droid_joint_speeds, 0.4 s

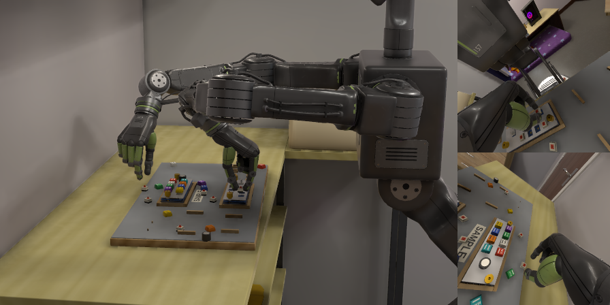R joints 88 17 -89 54 114 -62 -46, 607 -30 66, -1 1 -100, 24 97 0, 12, tips 16 28 125, 16 66 126, 6 43 74, -10 40 66, -21 39 59. L joints 97 17 -103 89 132 -92 -110, 362 39 63, 0 1 -100, 100 3 0, 2, tips 15 -35 124, 16 -57 126, 7 -45 64, -10 -42 57, -22 -41 52. Torso joints 341. Base. Camera 174 1693 581, 13 -96 -26, -99 -13 0

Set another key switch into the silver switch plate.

[-0.05, -0.12, 0.06, -0.27, 0.05, -0.12, -0.29, 0.87, 0.000, 0.000, 0.000, 0.000, 0.000, 0.000, 0.000, 0.000, 0.000, 0.000, 0.000, 0.000, 0.000, 0.000, 0.000, -0.01, 0.00, 0.00, 0.00, -0.01, 0.01, -0.01, 1.00, 0.000, 0.000, 0.000, 0.000, 0.000, 0.000, 0.000, 0.000, 0.000, 0.000, 0.000, 0.000, 0.000, 0.000, 0.000, 0.000, 0.000, 0.000, 0.000]
